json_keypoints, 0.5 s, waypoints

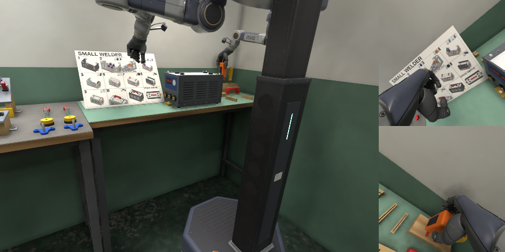R 629 -381 1019, 0 1 -100, 100 0 0, 57, tips 15 11 124, 21 83 125, 4 83 125, -13 84 122, -28 86 109. L 467 305 1037, 0 0 -100, -100 -1 0, 16, tips 17 -25 106, 17 -69 107, 7 -43 74, -10 -41 66, -21 -39 60. Base. Camera -550 689 1104, 78 -53 -34, -55 -83 5
{"right": {"points": [628.2, -382.1, 1139.1, 590.0, -381.1, 1018.9, 667.4, -381.1, 1019.2], "thumb": [15.0, 10.8, 124.5], "index": [20.7, 82.9, 125.5], "middle": [4.2, 83.3, 125.5], "ring": [-12.7, 84.2, 121.6], "little": [-27.7, 85.6, 109.1]}, "left": {"points": [467.3, 304.4, 1157.2, 449.5, 304.7, 1037.1, 485.4, 304.9, 1037.2], "thumb": [17.1, -25.1, 106.3], "index": [17.1, -68.8, 107.4], "middle": [6.5, -43.2, 73.8], "ring": [-9.9, -40.5, 65.7], "little": [-21.2, -38.7, 59.9]}, "base": [0.0, 0.0, 0.000]}

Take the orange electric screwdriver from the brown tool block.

{"right": {"points": [627.5, -382.3, 1116.0, 589.4, -381.4, 995.9, 666.8, -381.4, 996.2], "thumb": [15.1, 10.4, 124.5], "index": [20.8, 82.2, 125.2], "middle": [4.2, 83.1, 125.4], "ring": [-12.7, 84.4, 121.7]}, "left": {"points": [467.2, 304.6, 1157.0, 449.3, 304.8, 1037.0, 485.4, 305.1, 1037.0], "thumb": [17.0, -25.1, 106.3], "index": [16.9, -68.9, 107.3], "middle": [6.5, -43.5, 73.6], "ring": [-10.0, -40.7, 65.1], "little": [-20.9, -38.6, 59.8]}}
